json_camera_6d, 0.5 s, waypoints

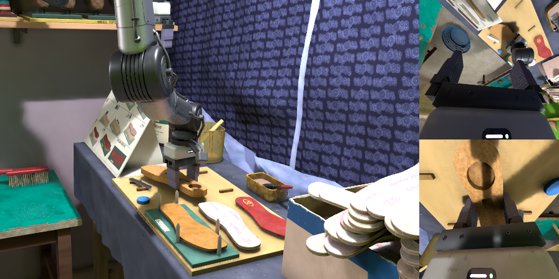R -70 107 1241, -5 96 27, -78 13 -61, 49. L -161 -264 1280, -5 96 27, 88 17 -45, 94. Camera 493, 5 -96 -27
{"right": {"position": [-0.070, 0.107, 1.241], "rotation": [0.625, 0.242, -0.742, -0.780, 0.135, -0.612], "gripper": 0.049}, "left": {"position": [-0.161, -0.264, 1.280], "rotation": [0.478, -0.219, 0.850, 0.877, 0.171, -0.449], "gripper": 0.094}}

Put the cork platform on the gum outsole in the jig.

{"right": {"position": [-0.066, 0.061, 1.207], "rotation": [0.810, 0.197, -0.553, -0.585, 0.197, -0.787], "gripper": 0.040}, "left": {"position": [-0.160, -0.264, 1.280], "rotation": [0.478, -0.219, 0.851, 0.877, 0.171, -0.449], "gripper": 0.094}}
